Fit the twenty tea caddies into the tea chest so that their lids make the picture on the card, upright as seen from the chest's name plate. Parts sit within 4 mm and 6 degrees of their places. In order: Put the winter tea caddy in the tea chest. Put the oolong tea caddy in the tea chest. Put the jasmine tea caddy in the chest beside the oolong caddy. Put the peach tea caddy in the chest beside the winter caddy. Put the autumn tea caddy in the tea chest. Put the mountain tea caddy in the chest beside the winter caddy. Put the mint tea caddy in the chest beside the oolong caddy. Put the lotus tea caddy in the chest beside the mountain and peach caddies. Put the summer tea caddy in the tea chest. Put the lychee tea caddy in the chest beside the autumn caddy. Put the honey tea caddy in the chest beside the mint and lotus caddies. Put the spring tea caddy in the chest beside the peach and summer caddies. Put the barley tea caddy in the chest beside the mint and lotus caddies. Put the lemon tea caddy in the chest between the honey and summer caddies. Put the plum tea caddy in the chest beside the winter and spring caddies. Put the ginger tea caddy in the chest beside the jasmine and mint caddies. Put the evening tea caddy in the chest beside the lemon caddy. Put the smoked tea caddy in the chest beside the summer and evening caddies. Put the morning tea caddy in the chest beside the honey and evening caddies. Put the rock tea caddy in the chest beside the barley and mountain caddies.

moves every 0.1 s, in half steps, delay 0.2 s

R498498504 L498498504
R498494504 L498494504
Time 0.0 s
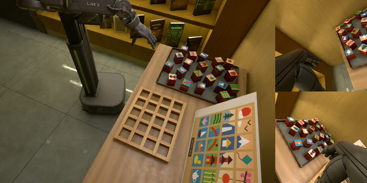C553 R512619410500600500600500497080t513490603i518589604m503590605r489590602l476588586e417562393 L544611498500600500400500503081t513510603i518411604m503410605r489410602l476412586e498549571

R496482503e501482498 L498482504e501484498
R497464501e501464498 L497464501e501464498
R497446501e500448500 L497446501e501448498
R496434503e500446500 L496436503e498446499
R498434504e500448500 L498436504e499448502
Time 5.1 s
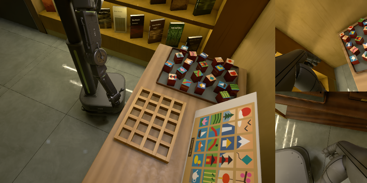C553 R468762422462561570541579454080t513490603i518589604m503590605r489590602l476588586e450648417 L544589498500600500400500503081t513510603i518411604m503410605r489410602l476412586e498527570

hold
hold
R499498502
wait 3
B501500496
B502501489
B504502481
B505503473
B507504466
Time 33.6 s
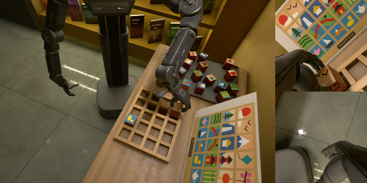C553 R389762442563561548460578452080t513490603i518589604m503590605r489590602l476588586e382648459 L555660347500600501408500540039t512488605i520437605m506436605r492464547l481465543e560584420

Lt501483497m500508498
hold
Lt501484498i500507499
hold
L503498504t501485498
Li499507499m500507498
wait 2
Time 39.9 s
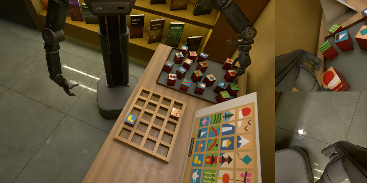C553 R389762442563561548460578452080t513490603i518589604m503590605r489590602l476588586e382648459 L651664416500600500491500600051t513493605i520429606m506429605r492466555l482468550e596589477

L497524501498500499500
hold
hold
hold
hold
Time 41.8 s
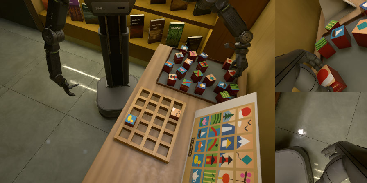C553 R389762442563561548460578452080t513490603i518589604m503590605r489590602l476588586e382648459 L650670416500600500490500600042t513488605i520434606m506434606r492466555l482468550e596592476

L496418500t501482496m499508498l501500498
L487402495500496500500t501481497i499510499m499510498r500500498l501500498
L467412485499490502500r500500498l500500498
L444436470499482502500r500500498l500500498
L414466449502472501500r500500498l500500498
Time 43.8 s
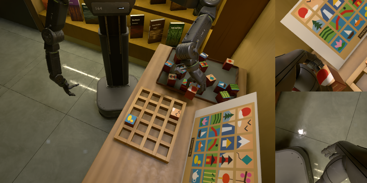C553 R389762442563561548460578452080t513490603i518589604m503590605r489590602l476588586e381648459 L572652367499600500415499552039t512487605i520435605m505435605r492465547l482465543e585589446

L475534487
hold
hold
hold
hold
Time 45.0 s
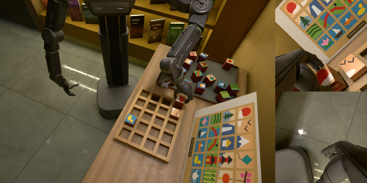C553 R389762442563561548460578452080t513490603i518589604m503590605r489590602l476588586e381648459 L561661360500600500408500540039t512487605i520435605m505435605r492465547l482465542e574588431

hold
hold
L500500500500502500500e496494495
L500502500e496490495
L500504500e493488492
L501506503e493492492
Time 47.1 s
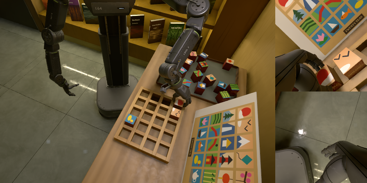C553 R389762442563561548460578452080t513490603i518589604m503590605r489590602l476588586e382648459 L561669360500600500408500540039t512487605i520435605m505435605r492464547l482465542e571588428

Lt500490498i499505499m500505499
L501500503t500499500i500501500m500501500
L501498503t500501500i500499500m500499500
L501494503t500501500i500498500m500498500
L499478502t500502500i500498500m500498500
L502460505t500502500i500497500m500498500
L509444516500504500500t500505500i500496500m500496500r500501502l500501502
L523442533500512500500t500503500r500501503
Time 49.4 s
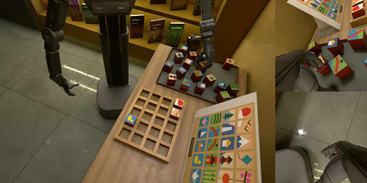C553 R389762443563561548460578452080t513490603i518589604m503590605r489590602l476588586e382648459 L605660426499600500466500594051t512493605i520429605m505429605r492466555l482467550e591584515

hold
hold
hold
hold
L499498502
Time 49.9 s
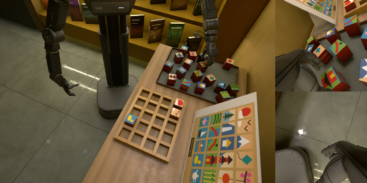C553 R389762442563561548460578452080t513490603i518589604m503590605r489590602l476588586e382648459 L610664433500600500475500597051t512493605i520429605m505429605r492466555l482467550e590581517

L497504501
L498512499
L496522498
L498532499
L498530499
hold
L499506502
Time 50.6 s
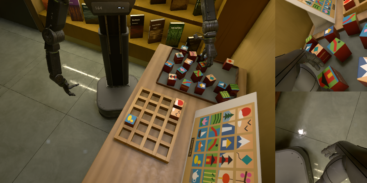C553 R389762443563561548460578452080t513490603i518589604m503590605r489590602l476588586e382648459 L610667433500600500475500597051t512493605i520429605m505429605r492466555l482467550e591582515

hold
hold
hold
Lt500495500i500505500m500505500
hold
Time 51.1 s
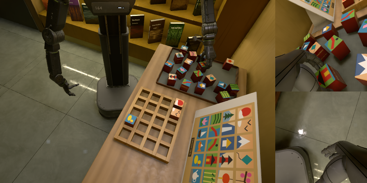C553 R389762443563561548460578452080t513490603i518589604m503590605r489590602l476588586e382648459 L610670433500600500475500597051t512493605i520429605m505429605r492466555l482467550e592583514

Li500505500m500505500
Lt500496500i500505500m500505500
Lt500501500i500501500m500501500
L497494501t501493499i499502499m500503499
L497476501t501485498i499505499m500505498r500500498l500500498
L497452501t501481497i499508499m500508498
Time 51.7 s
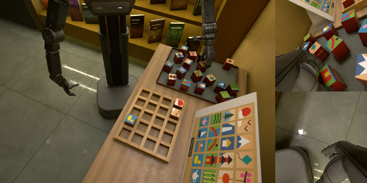C553 R389762442563561548460578452080t513490603i518589604m503590605r489590602l476588586e382648459 L610670433500600500475500597042t512489605i520435605m505435605r492466555l482467550e592583514

L497422501r500500497l501500498e486490538
L495402497t501482497i499511499m499510498l501499498e481490540
L483410486500504500500r500500498
L467432469500506500500t501482496r500500498l500500498
L446464444500512500500t501481496i500509498r500500498l500500498
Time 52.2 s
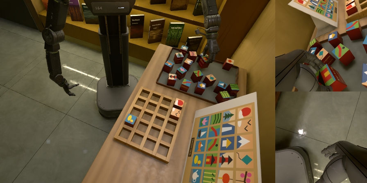C553 R389762443563561548460578452080t513490603i518589604m503590605r489590602l476588586e382648459 L610656432500600500475500597039t512487605i520435605m505435605r492466552l483466547e589581520

L426484422500514500500
L407496402500518500500t501482497r500500498l500500498
L395500391499520502500
L391500386499522502500
L389498386500522500500t501481496r499499499l500499499
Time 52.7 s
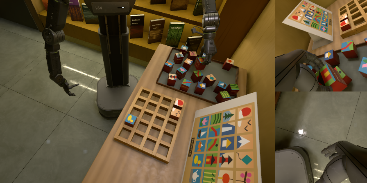C553 R389762442563561548460578452080t513490603i518589604m503590605r489590602l476588586e382648459 L593650415500600500486500599039t512487605i520436605m505435605r492466549l482466544e594581508

L389498386500522500500
L387498385498522499500
L388498387497522501500
L388498387497522501500r500499499e482506356
L391496386500520500500
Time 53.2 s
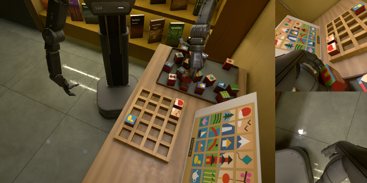C553 R389762442563561548460578452080t513490603i518589604m503590605r489590602l476588586e382648459 L572650392500600501501499600039t512487605i520436605m505435605r491466548l482465543e597583485

L389496386498520499500
L389496386498522499500
L389498386497522501500
L391498386499522502500e421504373
L391498386497522501500
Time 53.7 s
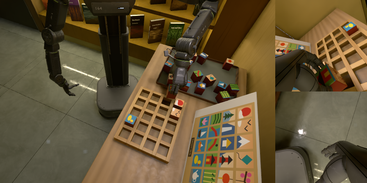C553 R389762442563561548460578452080t513490603i518589604m503590605r489590602l476588586e382648459 L548650366500600501517499598039t512487604i520436605m505435605r491465547l482465543e590585454

L393496387498522499500
L394502388498520499500
L406522401497518501500
L420544416497514501500
L445556441497510501500
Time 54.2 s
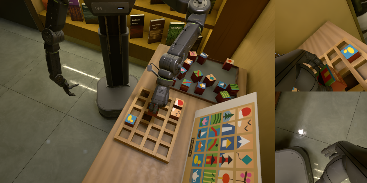C553 R389762442563561548460578452080t513490603i518589604m503590605r489590602l476588586e382648459 L524651341500600501533499594039t512487604i520436605m505435605r491465547l482465543e570587428

L468554462497506501500
L487536482
hold
hold
L504500505498500499500
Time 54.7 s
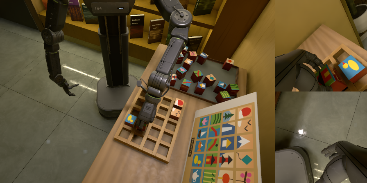C553 R389762442563561548460578452080t513490603i518589604m503590605r489590602l476588586e382648459 L513661330499600501539500592039t512487604i520436605m505435605r491465547l482465543e551596417

hold
L503498504
hold
L504498500
L506500501
L506502501
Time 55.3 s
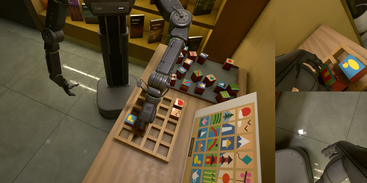C553 R389762442563561548460578452080t513490603i518589604m503590605r489590602l476588586e382648459 L514661330500600500539500592039t512487604i520436605m505435605r491465547l482465543e551596417

L504504502
L503508504
L501510503
L501512503
L501512503
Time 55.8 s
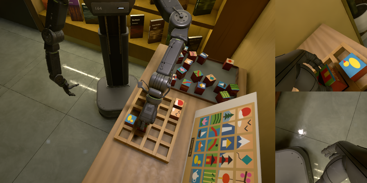C553 R389762442563561548460578452080t513490603i518589604m503590605r489590602l476588586e382648459 L515662330500600500539500592039t512487604i520436605m505435605r491465547l482465543e551597417

L501512503
L501512503
L501512503
L501512503
L501512503
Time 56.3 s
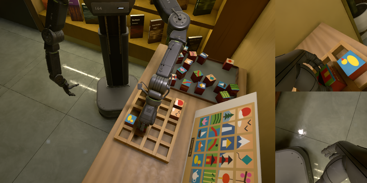C553 R389762442563561548460578452080t513490603i518589604m503590605r489590602l476588586e382648459 L515665330500600500539500592039t512487604i520436605m505435605r491465547l482465543e550599417

L500512504
L501512503
L501512503
L501508503
hold
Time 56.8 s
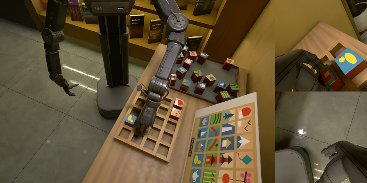C553 R389762442563561548460578452080t513490603i518589604m503590605r489590602l476588586e382648459 L514669330500600500539500592039t512487604i520436605m505435605r491465547l482465543e548601417

L503502504
L503502504
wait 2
Lt500490499i499505500m500505499
L503500504t500499500i500501500m500501500
L503498504t500501500i500499500m500499500
L503494504t500501500i500499500m500499500e500490496
L501478503t500502500i500498500m500498500
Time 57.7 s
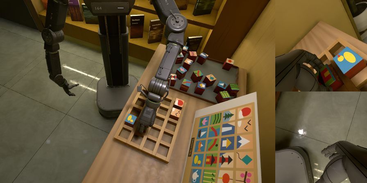C553 R389762442563561548460578452080t513490603i518589604m503590605r489590602l476588586e382648459 L514670330500600500539500592040t512488605i520435605m505435605r491465547l482465543e548602417

L503460504t500502500i500498500m500498500
L506444510t500504500i500495500m500495500r500501502l500501502
L514442521500502500500i500497500m500496500r500501505l500501504
L526458544500508500500t500502500i500498500
L545478568500512500500
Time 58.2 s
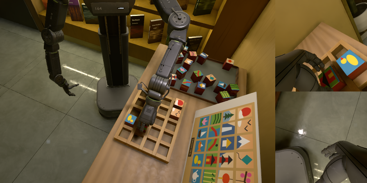C553 R389762442563561548460578452080t513490603i518589604m503590605r489590602l476588586e381648459 L515664330500600500539500592047t512491605i520431605m505431606r492465548l482466543e551597417

L564494596500516500500r500500502l500500501
L580498616502518501500l500500501e612482583
L588498632502522501500r500500502l500500501e612482599
L590498637502522501500l500500501e604484611
L590500637502522501500r500500502l500500501e593488618
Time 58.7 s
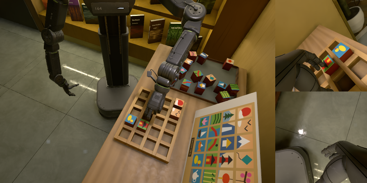C553 R389762442563561548460578452080t513490603i518589604m503590605r489590602l476588586e381648459 L525659345501600499547500588051t512493605i520429605m505429606r492466553l482466547e570592428

L590502637502522501500e579488620
L590502637502522501500l501500501
L590500637502522501500
L590500637503522499500
L590500637503524499500l500501501
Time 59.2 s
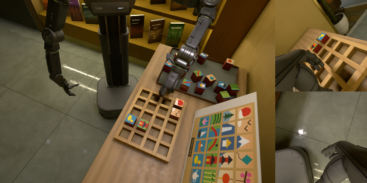C553 R389762442563561548460578452080t513490603i518589604m503590605r489590602l476588586e382648459 L544659374500600499561501580051t512493605i520429605m505429606r492466555l482466549e590589454

L591500635503524499500
L588500632502522501500
L580506621502520501500
L568514605502518501500
L551524578
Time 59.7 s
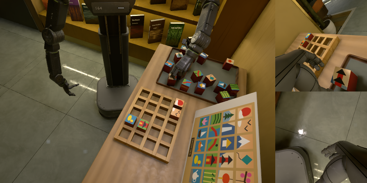C553 R389762442563561548460578452080t513490603i518589604m503590605r489590602l476588586e382648459 L564659403501600500573500568051t512493605i520429605m505429606r492466555l482467550e597585483

L535528553500508500500
L517522527
hold
hold
hold
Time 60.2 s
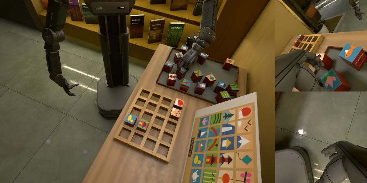C553 R389762442563561548460578452080t513490603i518589604m503590605r489590602l476588586e382648459 L574664419500600499579501562051t512493605i520429605m505429606r492466555l482467550e597582495

hold
L499508502503500499500
L497516501
L497528501
L497534501
L499526502
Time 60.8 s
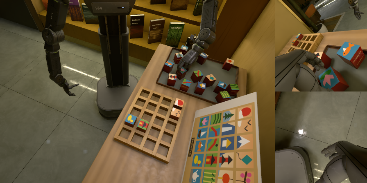C553 R389762442563561548460578452080t513490603i518589604m503590605r489590602l476588586e382648459 L575665419500600501579500562051t512493605i520429605m505429606r492466555l482467550e597583494

hold
L499502502
hold
hold
Lt500495500i500505500m500505500
hold
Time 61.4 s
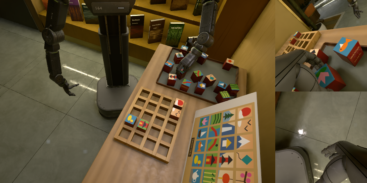C553 R389762442563561548460578452080t513490603i518589604m503590605r489590602l476588586e382648459 L574670419500600501579499561051t512493605i520429605m505429606r492466555l482467550e597584491

Li500505500m500505500
Lt500496500i500504500m500505500
Lt500501500i500501500m500501500
L499494502t501493499i499503500m500503499l501500499
L499476502t501486498i499506499m500506498r500500497l501500498
L499450502t501481497i499508499m500508498
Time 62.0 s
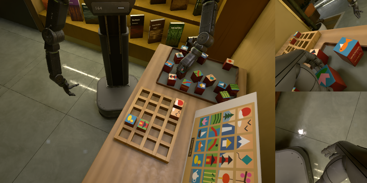C553 R389762442563561548460578452080t513490603i518589604m503590605r489590602l476588586e382648459 L574670419500600501579499562042t512489605i520435605m505434606r492466555l482467550e597584491

L497420501m500508498l501500498
L497404501498502499500t501481496i499510498m500510497r500500498l501500498
L487414495498506499500r500500498
L472438485499514502500r500500498l500500498
L447466464501528503500m499509498r500500498l500500498
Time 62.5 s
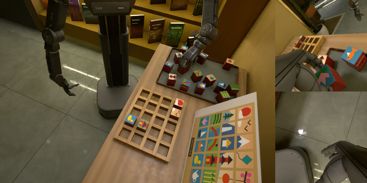C553 R389762442563561548460578452080t513490603i518589604m503590605r489590602l476588586e382648459 L574656419501600500579499561039t512487604i520435605m506435605r492466552l483467547e596581497

L423486445502542501500
L397496426500556500500r500500498l500499498
L379500417500564500500e493530353
L370498412499570502500e476526335
L369498411500572500500r500499499l500499499e458520330
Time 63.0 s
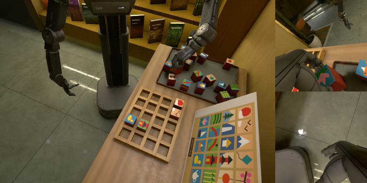C553 R389762442563561548460578452080t513490603i518589604m503590605r489590602l476588586e382648459 L557651406500600501595500532039t512487604i519435605m505435605r492466549l482467544e597585479

L368498413498572499500e438520328
L369502414498568499500e419522334
L379520421497562501500e406528349
L396540432499554502500i500510499r499499499l500499500
L424554452499540502500
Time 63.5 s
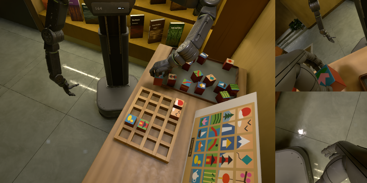C553 R389762442563561548460578452080t513490603i518589604m503590605r489590602l476588586e381648459 L532651388501600501599500484039t512487604i519435605m505435605r492465548l482466543e587589449

L451552469497526501500
L475536487498514499500
hold
hold
hold
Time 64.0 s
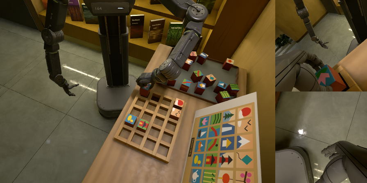C553 R389762442563561548460578452080t513490603i518589604m503590605r489590602l476588586e382648459 L518661379500600501592500460039t512487604i520435606m505435605r491465547l482465543e571596430

hold
hold
hold
L504498502
hold
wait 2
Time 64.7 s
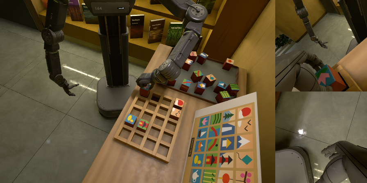C553 R389762442563561548460578452080t513490603i518589604m503590605r489590602l476588586e382648459 L518661379500600500592500460039t512487604i520435606m505435605r491465547l482465543e570596430

hold
L501500503500498500500
L501502503500496500500
L501504503
L500506504
L500508504
L501512503
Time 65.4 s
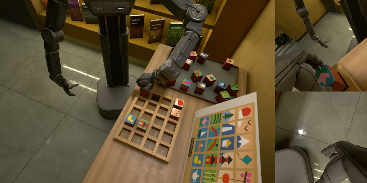C553 R389762442563561548460578452080t513490603i518589604m503590605r489590602l476588586e382648459 L518662379500600500592500462039t512487604i520435606m505435605r491465547l482465543e571596430

L501512503
L501512503
L501512503
L500512500
L500512500
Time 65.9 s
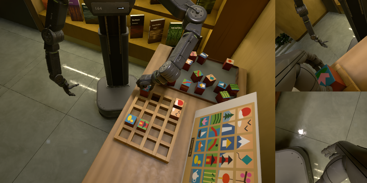C553 R389762442563561548460578452080t513490603i518589604m503590605r489590602l476588586e382648459 L518665379500600501592500462039t512487604i520435606m505435605r491465547l482465543e570598430

L499512502
L501512503
L501512503
L501512503
L501512503
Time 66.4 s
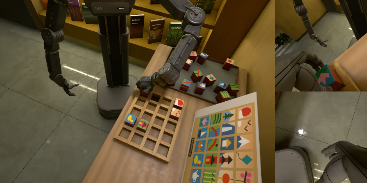C553 R389762442563561548460578452080t513490603i518589604m503590605r489590602l476588586e382648459 L518667379500600501592500462039t512487604i520435606m505435605r491465547l482465543e569599430

L501510503
hold
hold
Lt500485498i499508499m500508499r500499500
Lt500494500i500503500m500503500r500499500
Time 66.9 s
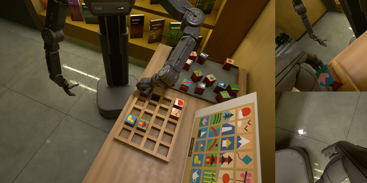C553 R389762442563561548460578452080t513490603i518589604m503590605r489590602l476588586e382648459 L518670379500600500592500462039t512487604i520436606m505435605r491465547l482465543e569601430

L501500503t500501500i500499500m500499500r500501500
L501496503r500501500
L501480503t500501500i500498500m500498500e504486497
L501462503t500502500i500498500m500498500e509476500
L504444509500496500500t500505500i500495500m500495500r500500501l500500501e520468509
L511442517500488500500t501504500m500496500r500500503l500502502e534470525
L527458538500472500500t501502500r500501503l501503503e557474551
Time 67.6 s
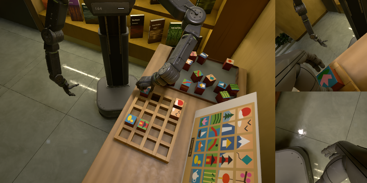C553 R389762442563561548460578452080t513490603i518589604m503590605r489590602l476588586e381648459 L518666379500600500592500462045t512490604i520433606m505432605r491465547l482465543e570599430

L546480561500456500500r500501505l500501503e576478582
L568494589500436500500r500501504l500500503e595476622
L583498611499420502500r500500504l500500502
L591498626499410502500r500500502
L592498632499408502500r500500502l501500501
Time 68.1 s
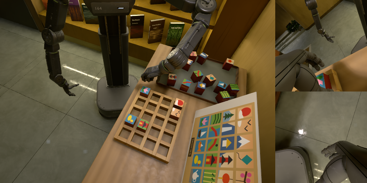C553 R389762442563561548460578452080t513490603i518589604m503590605r489590602l476588586e382648459 L527660391501600500600499491051t513493604i520429606m505429605r491466553l482467547e583593443

L592498632502408501500r500500501l501500501
L590500628502408501500l500500501
L580506616502416501500l500500501
L569512599502428501500l500500501
L551522573502448501500e486476593
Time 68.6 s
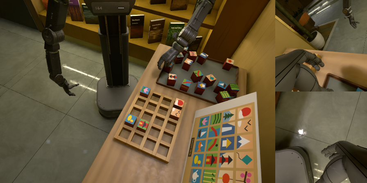C553 R389762443563561548460578452080t513490603i518589604m503590605r489590602l476588586e382648459 L548660419501600500582500557051t513493604i520429606m505429605r492466555l482467549e597585486

L533528548500466500500
L516522525500484500500
hold
hold
hold
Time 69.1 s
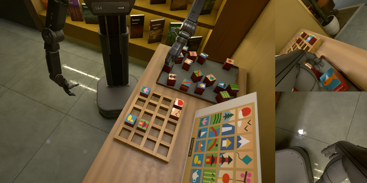C553 R389762443563561548460578452080t513490603i518589604m503590605r489590602l476588586e382648459 L556664431500600500560500580051t513493604i520429606m505429605r492466555l482467550e594579506

hold
L498506499500498500500
L498516499
L498528499
L498534499
L500526500
